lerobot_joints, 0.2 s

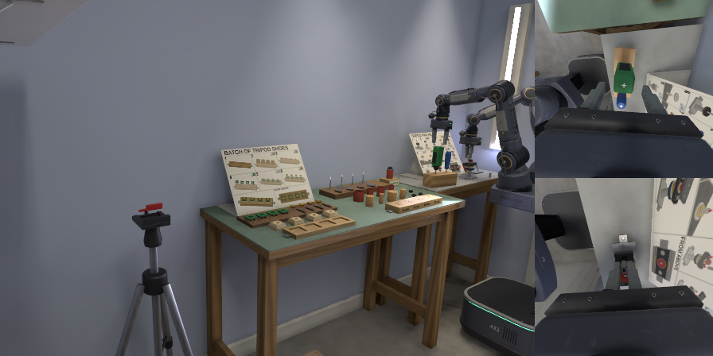R joints -20 32 8 98 -25 63 -49, 438 -59 140, 0 -1 -100, 100 1 0, 12. L joints -7 8 -6 93 -20 80 -95, 417 286 253, 0 0 -100, 99 -16 0, 67. Torso joints 515. Base. Camera -902 2296 548, 81 -54 -23, -55 -84 2
{"right_j1.pos": -20.3, "right_j2.pos": 31.9, "right_j3.pos": 8.0, "right_j4.pos": 97.7, "right_j5.pos": -25.1, "right_j6.pos": 62.9, "right_j7.pos": -49.3, "right_grip.pos": 11, "left_j1.pos": -7.2, "left_j2.pos": 8.5, "left_j3.pos": -6.1, "left_j4.pos": 92.7, "left_j5.pos": -19.5, "left_j6.pos": 80.0, "left_j7.pos": -94.5, "left_grip.pos": 61, "t1.pos": 514.9, "forward.pos": 0.0, "left.pos": 0.0, "turn_left.pos": 0.0}

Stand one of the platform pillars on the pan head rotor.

{"right_j1.pos": -20.2, "right_j2.pos": 32.1, "right_j3.pos": 7.7, "right_j4.pos": 98.1, "right_j5.pos": -25.1, "right_j6.pos": 62.1, "right_j7.pos": -49.3, "right_grip.pos": 0, "left_j1.pos": -7.2, "left_j2.pos": 8.5, "left_j3.pos": -6.1, "left_j4.pos": 92.7, "left_j5.pos": -19.5, "left_j6.pos": 80.0, "left_j7.pos": -94.5, "left_grip.pos": 61, "t1.pos": 514.9, "forward.pos": 0.1, "left.pos": -0.1, "turn_left.pos": 0.0}
